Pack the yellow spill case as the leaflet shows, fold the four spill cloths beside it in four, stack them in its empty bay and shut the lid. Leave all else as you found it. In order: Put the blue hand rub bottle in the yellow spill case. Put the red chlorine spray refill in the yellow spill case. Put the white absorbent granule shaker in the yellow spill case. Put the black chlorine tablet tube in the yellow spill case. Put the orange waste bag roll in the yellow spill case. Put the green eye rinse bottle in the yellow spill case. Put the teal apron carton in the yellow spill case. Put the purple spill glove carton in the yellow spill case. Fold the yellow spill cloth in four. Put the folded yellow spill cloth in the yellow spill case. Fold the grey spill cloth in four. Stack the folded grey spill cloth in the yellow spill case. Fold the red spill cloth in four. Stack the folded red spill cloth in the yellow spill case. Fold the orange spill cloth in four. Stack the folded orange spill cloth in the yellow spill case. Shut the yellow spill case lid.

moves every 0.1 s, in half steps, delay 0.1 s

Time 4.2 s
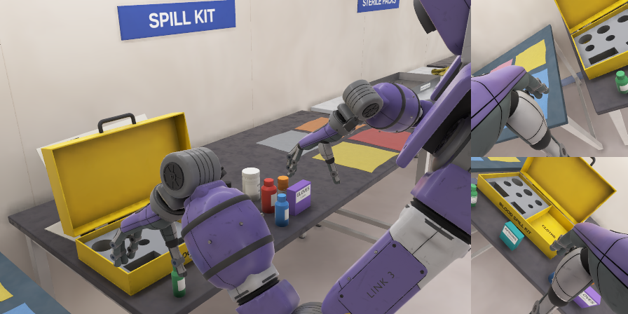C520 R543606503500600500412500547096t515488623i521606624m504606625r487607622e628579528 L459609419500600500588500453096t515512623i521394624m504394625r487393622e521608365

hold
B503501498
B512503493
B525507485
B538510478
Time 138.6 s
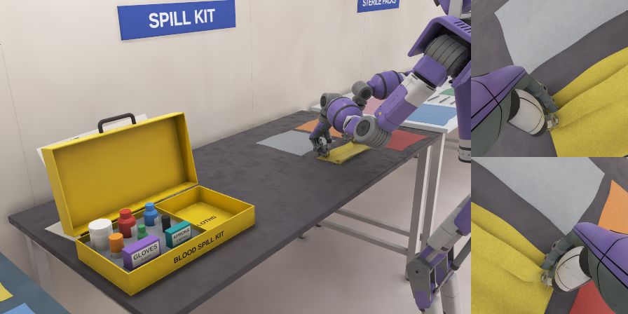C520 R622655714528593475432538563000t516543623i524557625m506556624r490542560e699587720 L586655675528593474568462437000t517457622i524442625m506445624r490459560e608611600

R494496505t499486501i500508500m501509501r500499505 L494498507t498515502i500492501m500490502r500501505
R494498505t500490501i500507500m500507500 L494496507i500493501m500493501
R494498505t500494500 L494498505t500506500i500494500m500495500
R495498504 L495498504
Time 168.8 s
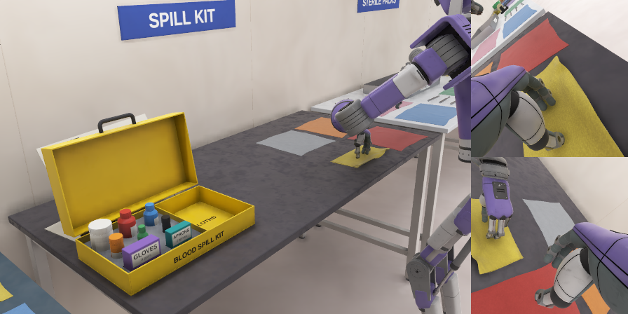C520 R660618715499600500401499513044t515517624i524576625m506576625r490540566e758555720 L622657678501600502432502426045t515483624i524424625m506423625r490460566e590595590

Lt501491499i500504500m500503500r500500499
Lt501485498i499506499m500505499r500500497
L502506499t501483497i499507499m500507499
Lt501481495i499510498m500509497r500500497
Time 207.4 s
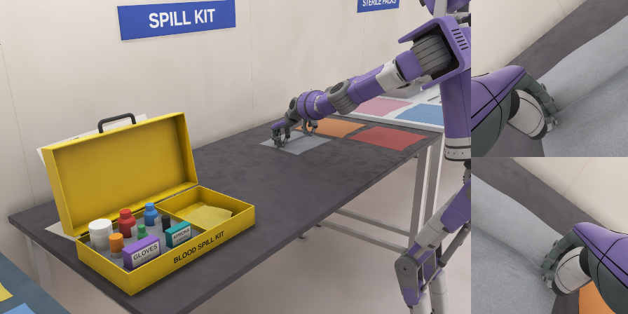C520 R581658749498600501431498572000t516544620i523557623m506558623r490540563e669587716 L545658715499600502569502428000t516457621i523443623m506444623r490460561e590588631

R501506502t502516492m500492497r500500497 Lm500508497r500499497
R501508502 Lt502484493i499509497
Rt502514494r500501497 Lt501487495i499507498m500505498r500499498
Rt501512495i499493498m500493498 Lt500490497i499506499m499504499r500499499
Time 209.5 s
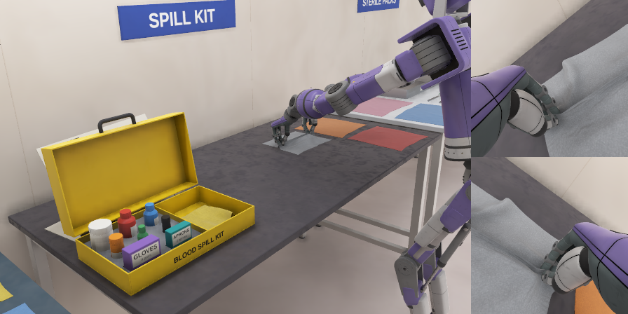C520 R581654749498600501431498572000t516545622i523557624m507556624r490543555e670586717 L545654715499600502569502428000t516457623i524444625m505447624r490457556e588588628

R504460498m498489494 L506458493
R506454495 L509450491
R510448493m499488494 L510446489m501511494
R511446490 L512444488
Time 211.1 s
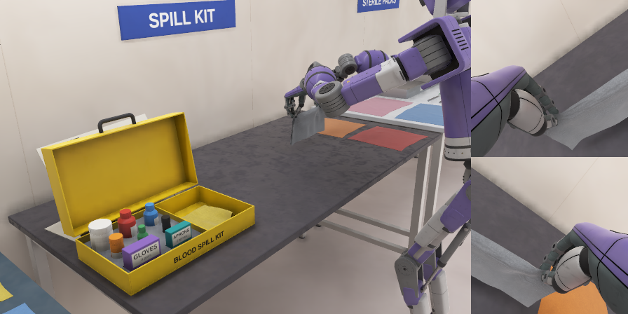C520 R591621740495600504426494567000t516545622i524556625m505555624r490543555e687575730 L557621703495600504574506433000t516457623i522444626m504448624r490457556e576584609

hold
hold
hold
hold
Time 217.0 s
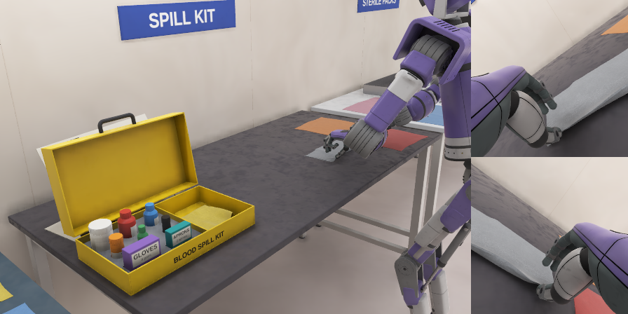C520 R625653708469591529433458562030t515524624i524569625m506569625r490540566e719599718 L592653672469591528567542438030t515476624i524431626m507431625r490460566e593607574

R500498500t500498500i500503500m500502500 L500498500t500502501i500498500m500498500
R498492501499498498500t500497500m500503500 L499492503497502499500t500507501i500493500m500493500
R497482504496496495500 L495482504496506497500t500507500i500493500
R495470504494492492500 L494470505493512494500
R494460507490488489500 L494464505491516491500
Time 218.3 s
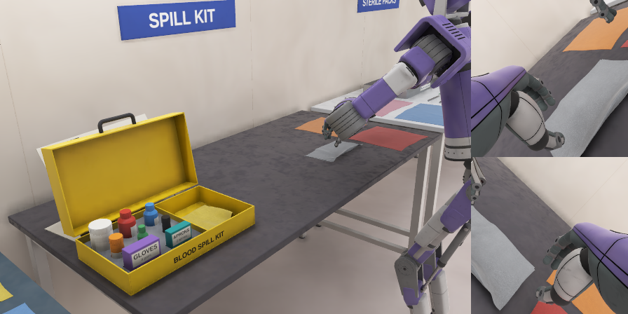C520 R630632720484598510411482541036t515521624i524572625m506572625r490540566e728573730 L592642679487597522538526411044t515483624i524424626m507424626r490460566e579593576

R523458549493474486500 L505496524492534497500
R520460543493476486500 L505496524492532497500
R518466538494480487500 L505496524493532499500
R516468534495482489500 L505496524491534500500
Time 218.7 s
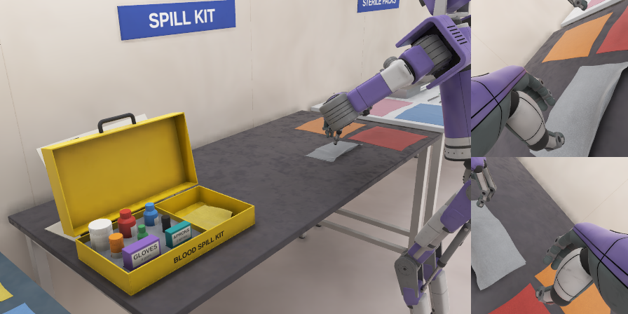C520 R635624730494600504403493525036t515521624i524572625m506572625r490540566e734562732 L594641684493598519516520403044t515483624i524424626m507424626r490460566e575587580

R512476525496486491500 L507496523490534498500
R510480522497488493500 L506494526492532497500
R507488514497490495500 L505494524492532497500
R504490509 L507496523493534499500e483450548
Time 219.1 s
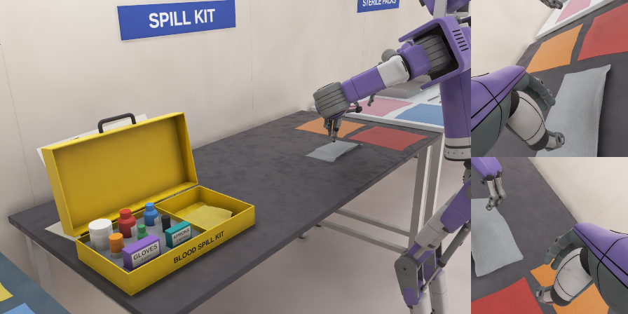C520 R637619735499600500401499515036t515521624i524572625m506572625r490540566e735557732 L595641689498599514492514401044t515483624i524424626m507424626r490460566e571580588

L505496524493534499500
L505496524493532499500
L505500520493528499500
L506504517493526499500
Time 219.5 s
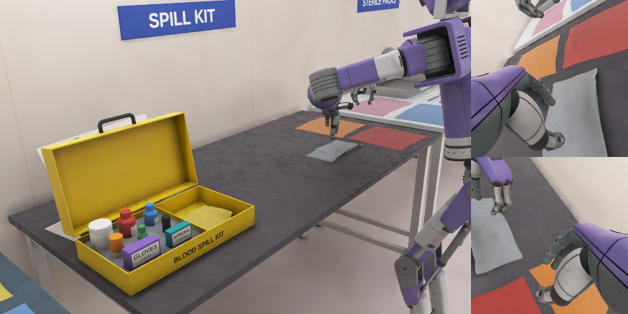C520 R638618736500600500401500513036t515521624i524572625m506572625r490540566e735557732 L596640694501600509469509405044t515483624i524424626m507424626r490460566e568570598

L508508512496526500500
L509514509496524500500
L508518507496522502500
L506520508498524501500
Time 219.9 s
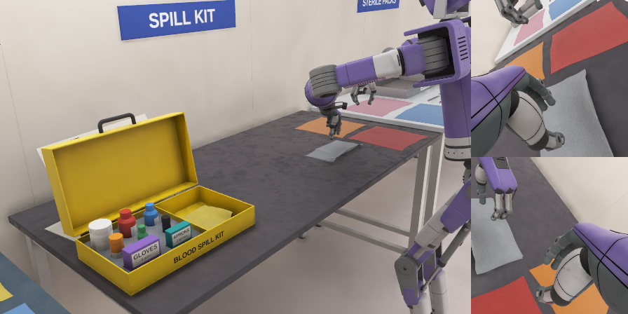C520 R638618736500600500401500514036t515521624i524572625m506572625r490540566e735557732 L598642696503600505453505412044t515483624i524424626m507424626r490460566e569568605

L506518508498524501500
L507520506496522502500
L505516506497520504500
L504516505499516503500
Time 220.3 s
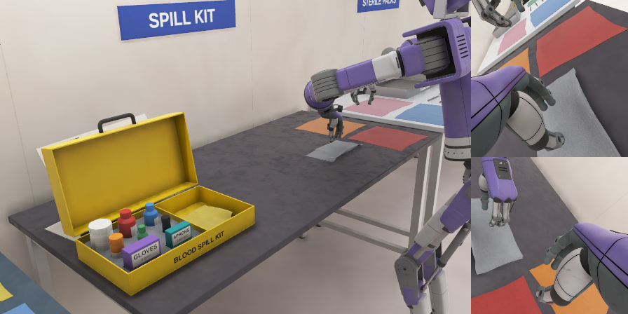C520 R638618736500600500401500514036t515521624i524572625m506572625r490540566e735557732 L599646697502600503439503421044t515483624i524424626m507424626r490460566e571572610

L502510504498512501500
L502506504498508501500
L503504501
L500502500
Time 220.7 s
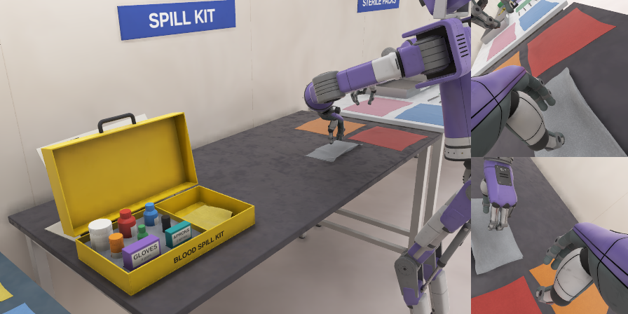C520 R638618736500600500401500514036t515521624i524572625m506572625r490540566e735557732 L600648698501600502432502426044t515483624i524424626m507424626r490460566e573575613

hold
hold
L497510504
L496522506
L496530506e510512511
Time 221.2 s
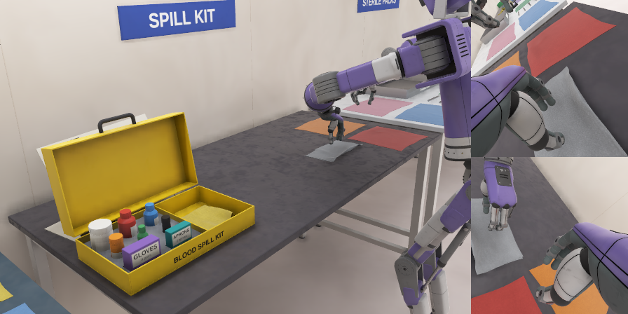C520 R638618736500600500401500514036t515521624i524572625m506572625r490540566e735557732 L599649698501600502432502426044t515483624i524424626m507424626r490460566e574575613

L496530506
L497524504
L500520500
L500510500
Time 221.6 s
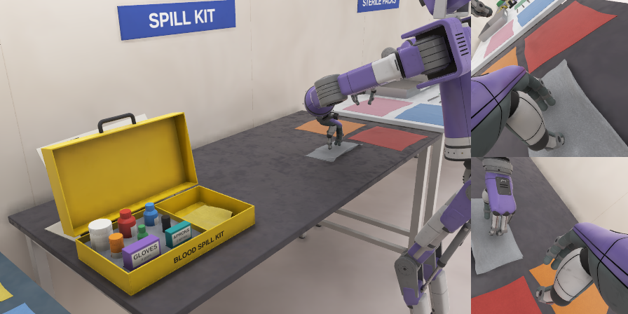C520 R638618736500600500401500514036t515521624i524572625m506572625r490540566e735557732 L599655699501600501432502426044t515483624i524424626m507424626r490460566e576578615

hold
hold
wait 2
L498504501
L498508501
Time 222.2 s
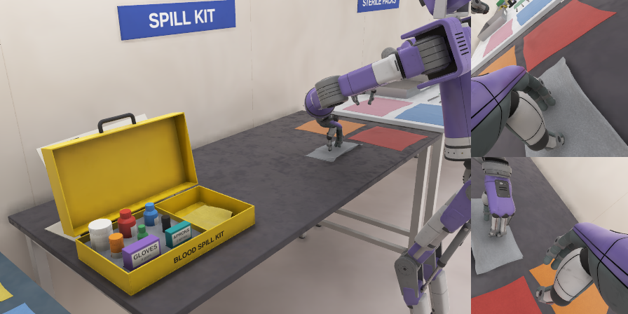C520 R638618736500600500401500514036t515521624i524572625m506572625r490540566e735557732 L599656700501600502432502426044t515483624i524424626m507424626r490460566e576579616

L500510500
L502508499
L500508500
L500510500t500499500
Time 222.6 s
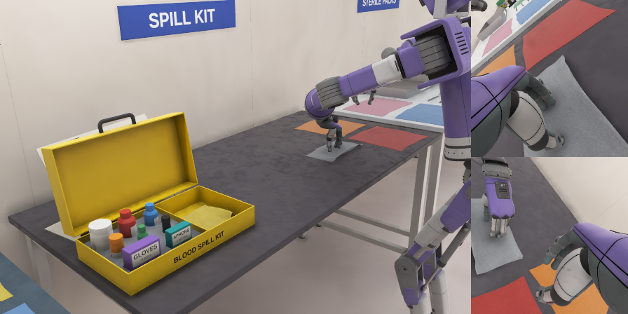C520 R638618736500600500401500514036t515521624i524572625m506572625r490540566e735557732 L599657700501600502432502426045t515483624i524424626m507424625r490460566e577580616

hold
L501508497t500497500i500502500m500502500
Lt501489499i500506499m500505499r500500498
L499506498t501482497i499509498m499508497r500500497
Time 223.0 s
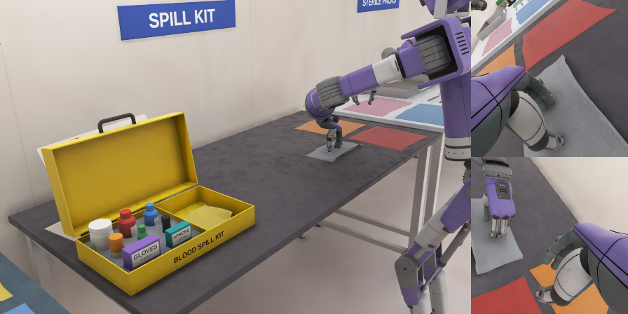C520 R638618736500600500401500514036t515521624i524572625m506572625r490540566e735557732 L599657700501600501432501426045t515484624i524424626m507424625r490460566e577580616

Lt502481496i499509498m499509497r500500497
Lt501484496i499509498m500508498r500500497
L500504500t500494499i500505500m500504500r500500497
L500504500t500502502i500501501r500500497
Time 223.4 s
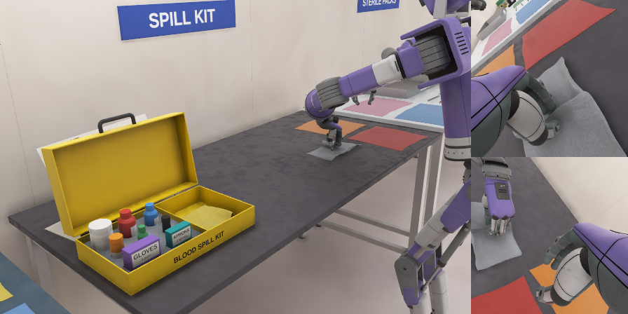C520 R638618736500600500401500514036t515521624i524572625m506572625r490540566e735557732 L599658700501600501432502426014t516464620i523435623m506435622r490460562e577581616

L500506500t499506503m500500502r500499497
Lt499506502i501499501
L499508498r500499499
Lt500505501
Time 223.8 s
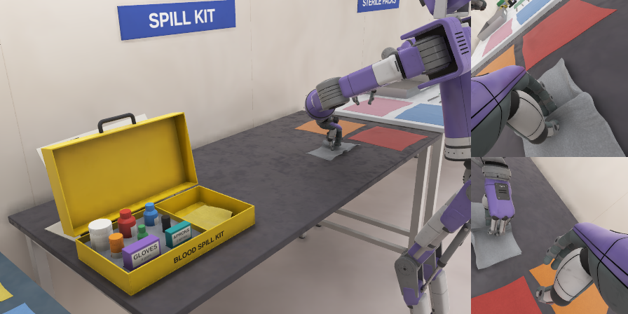C520 R638618736500600500401500514036t515521624i524572625m506572625r490540566e735557732 L599658700501600502433502426014t516465622i523437624m506436624r490459558e577581616

Lt500507502i501496501m500497501r500500503
Lt499509502i501493501m500495501r500501506
Lt499510502m500494501r500501506
L499508498t499511502i500494501m500495501r500501505
Lt500511502i500495501m500496501
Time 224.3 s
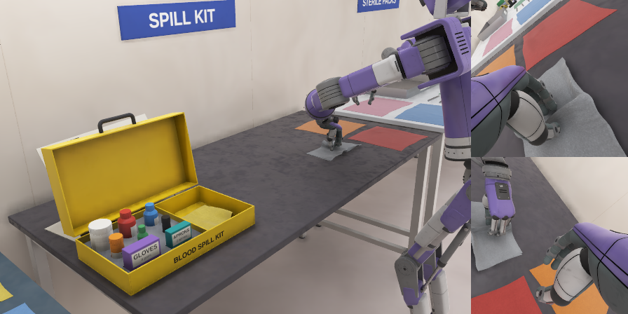C520 R638618736500600500401500514036t515521624i524572625m506572625r490540566e735557732 L599658700501600502433502426021t515469623i524433624m506433625r490460564e577581616

L498508496t500508502i500498501m500499501r500500501
L498508496t500500501m500501500
L498508496t501493499i500504500m500504499r500499498
Lt501488497i499506499m500507498r500500497
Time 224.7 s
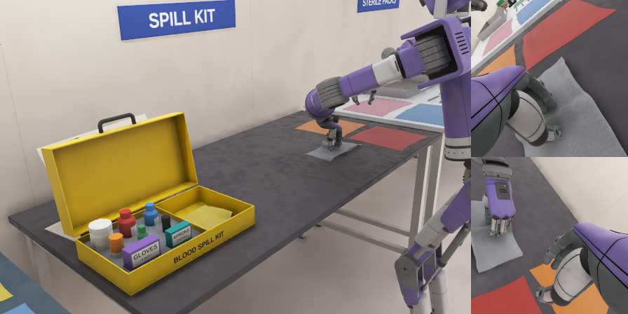C520 R638618736500600500401500513036t515521624i524572625m506572625r490540566e735557732 L599657700501600502432502426027t515472624i524430625m506430625r490460566e577580616

Lt502481494i499510497m500510497r500500497
L499506498t501484494i499509497m500508497r500500497
Lt502484494i499510498m499508497r500500497
L499506498r500500497
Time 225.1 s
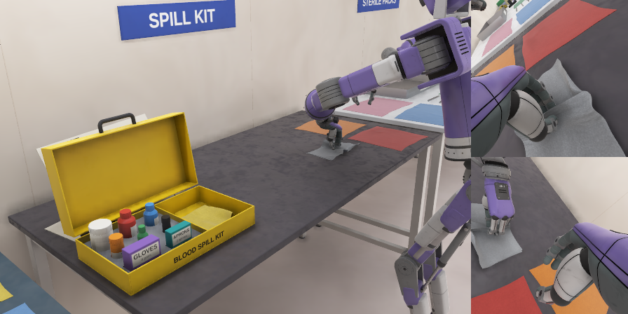C520 R638618736500600500401500514036t515521624i524572625m506572625r490540566e735557732 L599658700501600502432502426004t517457619i523438623m506439623r490460562e577581616

Lt501490496r500500497
Lt500493498i500506499m500506499r500499497
L497508499t500492497i500507498
Lt500492498m500507498r500499498
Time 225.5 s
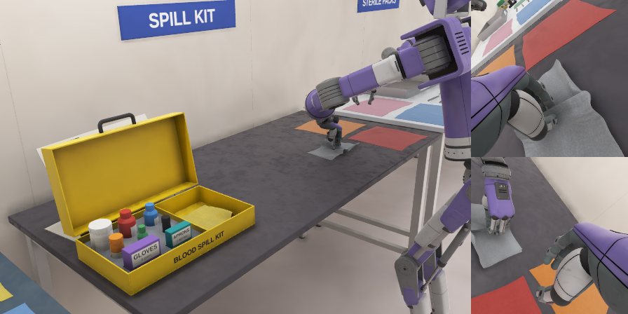C520 R638618736500600500401500514036t515521624i524572625m506572625r490540566e735557732 L599658700502600502432502426003t517457620i523439624m506439624r490459558e577581616

Lt501487495i499509497m500509496
Lr500499499
Lt501483492i498511496m500511495r500499499
Lt501482492i498512496
hold
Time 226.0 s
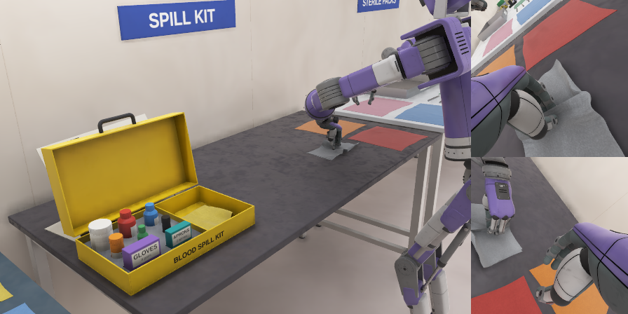C520 R638618736500600500401500514036t515521624i524572625m506572625r490540566e735557732 L599658700502600502432502426002t517456621i523439624m507440624r490457556e577581616

Lm499511495
Li499513496m499512495
L499508498t501482492
hold
Lt501480491m499512495
Li498513495
Lm499513494
hold
L500498500500500500500i498514495
L499492498
L499484498
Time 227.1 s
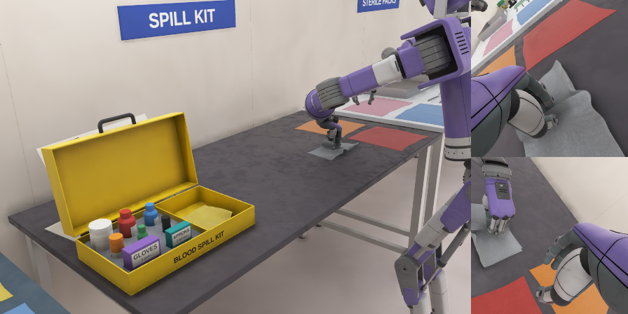C520 R638618736500600500401500514036t515521624i524572625m506572625r490540566e735557732 L599657700502600502432503426001t517456622i523440625m507441624r490457556e577581616

L499474498498500501500t501479490
L500466500
L501460502
L500454500
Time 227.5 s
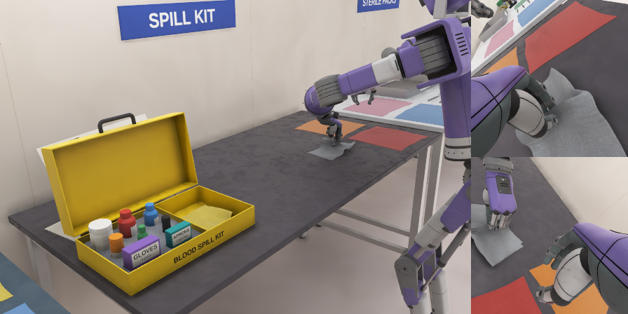C520 R638618736500600500401500513036t515521624i524572625m506572625r490540566e735557732 L599652699501600501432502426000t517456622i523440625m507442624r490457556e575578615

L500450500
L500444500e484464494
L502444499e486462493
L498444496e487464491
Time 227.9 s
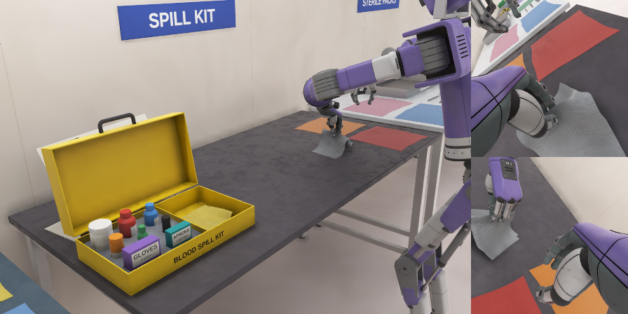C520 R638618736500600500401500513036t515521624i524572625m506572625r490540566e735557732 L599642700501600502432502426000t517456622i523440625m507442624r490457556e572572613

L497446495
L498446490
L496446486
L496452482
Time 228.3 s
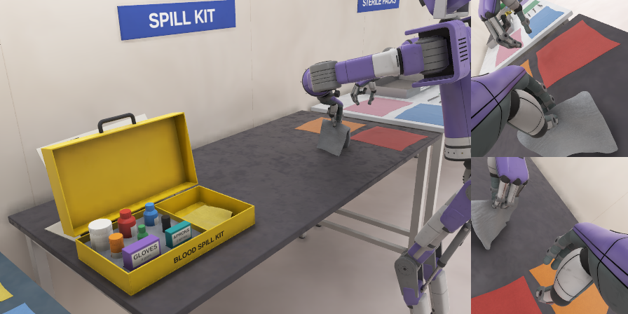C520 R638618736500600500401500514036t515521624i524572625m506572625r490540566e735557732 L598630698501600502432502426000t517456622i523440625m507442624r490457556e570565611

L496458482
L496466486
L496476491
L499486494
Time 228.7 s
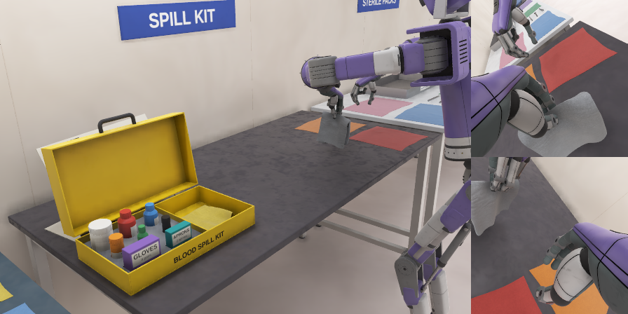C520 R638618736500600500401500513036t515521624i524572625m506572625r490540566e735557732 L597621695501600502432502426000t517456622i523440625m507442624r490457556e568560607

hold
hold
hold
hold
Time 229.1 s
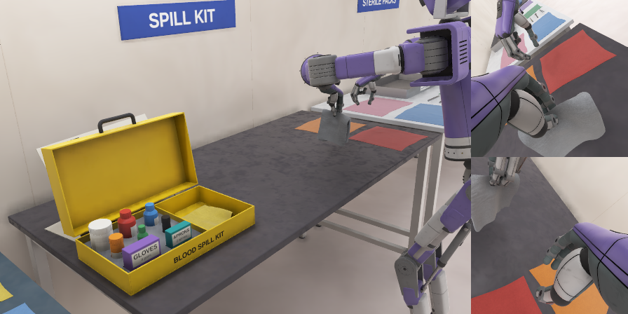C520 R638618736500600500401500514036t515521624i524572625m506572625r490540566e735557732 L597619694501600501432502426000t517456622i523440625m507442624r490457556e567559606

hold
hold
hold
hold
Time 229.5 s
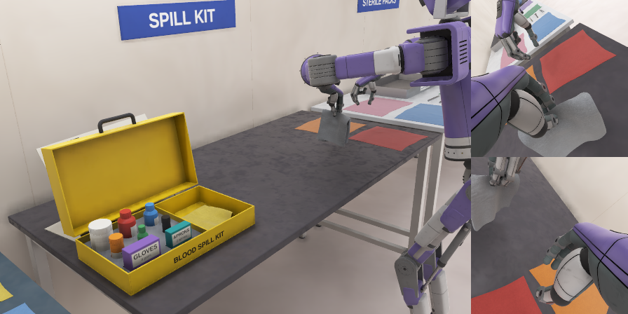C520 R638618736500600500401500514036t515521624i524572625m506572625r490540566e735557732 L597619694501600501432502426000t517456622i523440625m507442624r490457556e567560606

hold
hold
hold
L499500498
L496500491500494500500
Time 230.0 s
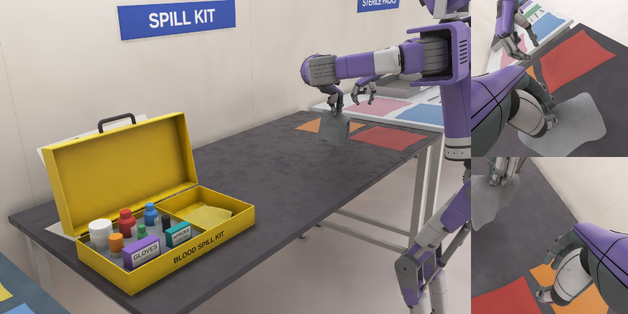C520 R638618736500600500401500514036t515521624i524572625m506572625r490540566e735557732 L597619694501600501432502426000t517456622i523440625m507442624r490457556e567560606

L489500481500490500500e493488475
L481498465500484500500
L475498452500476500500
L471500443500472500500
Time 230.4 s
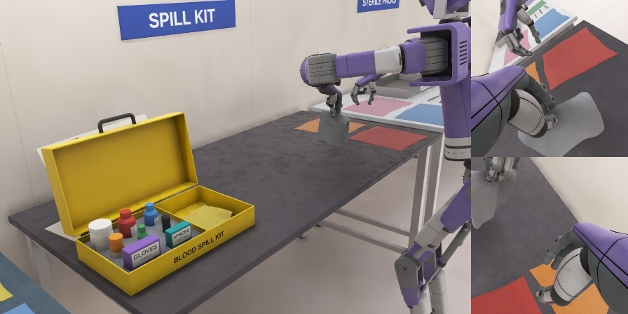C520 R638618736500600500401500513036t515521624i524572625m506572625r490540566e735557732 L595619690501600501438502422000t517456622i523440625m507442624r490457556e566558601

L470498441500472500500
L470498441498472501500
L468498442498472501500i498515495e501484431
L468500442497472499500e505486431
